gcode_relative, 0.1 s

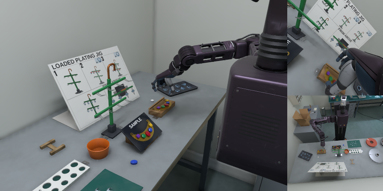R 455 -320 132, 0 0 -100, 100 -4 0, 40, tips 13 3 97, 13 76 98, 5 36 62, -8 34 55, -18 33 50. Base. Camera 29 517 548, 48 -77 -42, -85 -53 0

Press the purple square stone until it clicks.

M2
